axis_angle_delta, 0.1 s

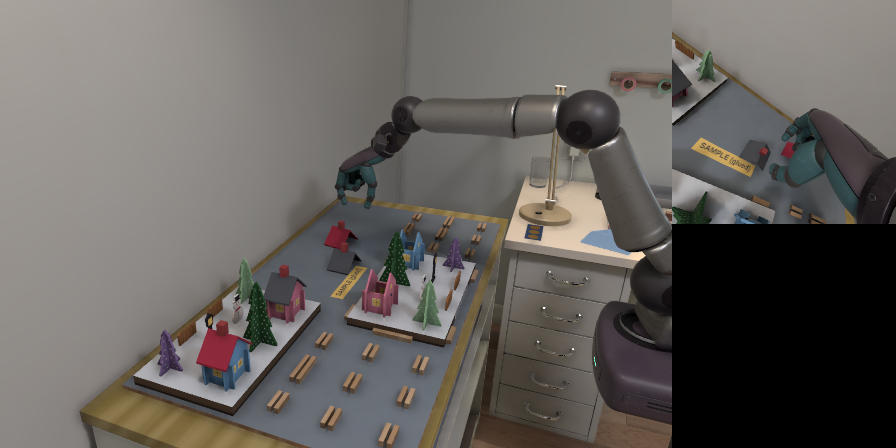R 694 -44 191, 0 -1 -100, 100 -3 1, 25, tips 15 19 124, 15 75 125, 6 43 74, -10 40 66, -21 39 59. Base. Camera 282 1044 631, 36 -85 -39, -92 -39 0

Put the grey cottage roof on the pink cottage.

position: 3.0 -1.5 -5.6; rotation: 0.77 -0.29 -0.57 0.7; thumb: 0.0 -0.1 0.0; index: 0.0 0.0 0.0; middle: 0.0 0.0 0.1; ring: 0.0 0.0 0.0; little: 0.0 0.0 -0.1
